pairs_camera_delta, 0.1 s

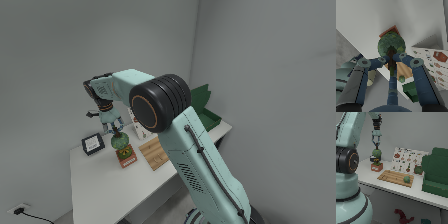R -279 100 606, 0 78 62, 42 -57 71, 11, tips 0 -14 145, 14 3 146, -8 10 145. Base. Camera 747, 0 -79 -62

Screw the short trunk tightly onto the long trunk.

position x=-1 y=+1 z=+2 rotation rx=+0.0 ry=+7.2 rz=+5.7 grip=-11 thumb thumb_x=+0 thumb_y=+18 thumb_z=-10 index index_x=-30 index_y=-6 index_z=-18 middle middle_x=+18 middle_y=-20 middle_z=-15 | base forward=+0 left=+0 turn_left=+0.0
